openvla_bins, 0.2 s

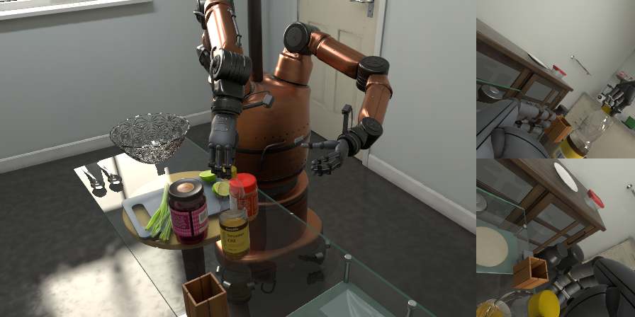R -20 24 902, 4 88 48, -24 47 -85, 23, tips 13 21 104, 18 58 106, 4 56 106, -10 50 102. L 179 -9 1059, -99 11 -8, -13 -48 87, 81, tips 13 10 103, 18 -89 104, 3 -89 105, -11 -90 102. Camera 1445, -5 -87 -49

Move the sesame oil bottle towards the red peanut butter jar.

128 128 128 128 128 128 27 128 128 128 128 128 128 128 128 128 128 128 128 128 128 128 128 128 128 255 128 128 128 128 128 128 128 128 128 128 128 128
